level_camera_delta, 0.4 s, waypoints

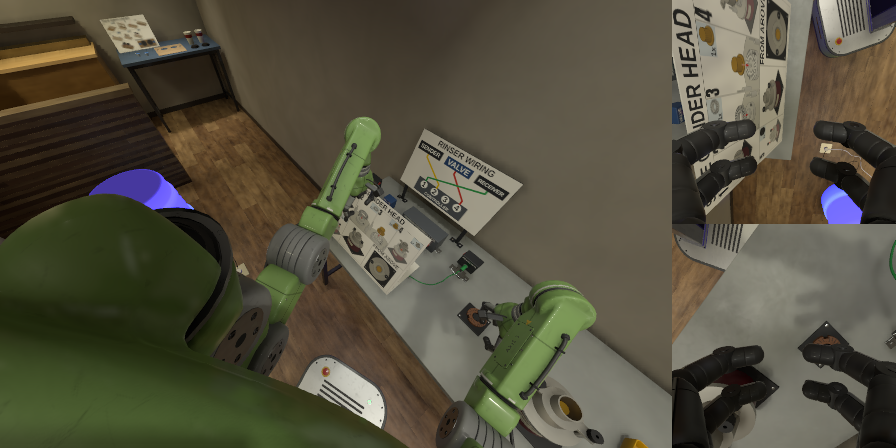R 437 697 136, 0 100 0, 17 0 99, 31, tips 18 -24 131, 18 23 131, -18 24 131, -18 -24 130. L 62 548 481, 1 100 1, -77 1 -64, 47, tips 19 32 131, 18 -31 131, -18 -32 130, -18 32 131. Base. Camera 876, 0 80 60, 100 0 0

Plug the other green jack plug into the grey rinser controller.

done
